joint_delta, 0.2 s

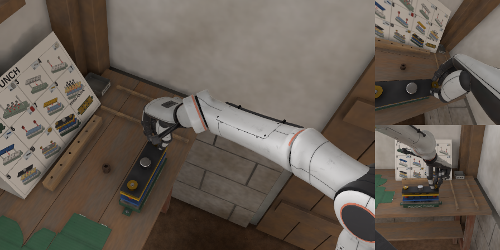R joints 77 11 109 -12 28 1, 210 -597 129, 0 1 -100, 16 -99 -1, 17, tips 23 46 177, 34 86 177, 9 82 178, -14 61 80, -31 59 72. Torso joints 460. Base. Camera 487 -39 997, -35 -52 -78, -90 42 12

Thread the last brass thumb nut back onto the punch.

R491499502443502574485t500514496i499493498m500493497r499500500l501500500 B500500500
